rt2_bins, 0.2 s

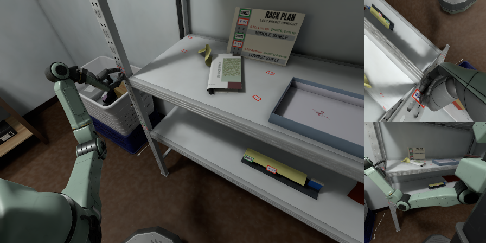R 458 608 481, 95 30 -3, 2 -17 -98, 8, tips 19 43 148, 31 70 150, 8 70 150, -13 49 75. Camera 282 -243 962, 34 58 -74, 80 -60 -11

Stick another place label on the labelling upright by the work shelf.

0 117 124 124 127 130 128 220 128 127 128 127 128 128 128 128 128 128 128 130
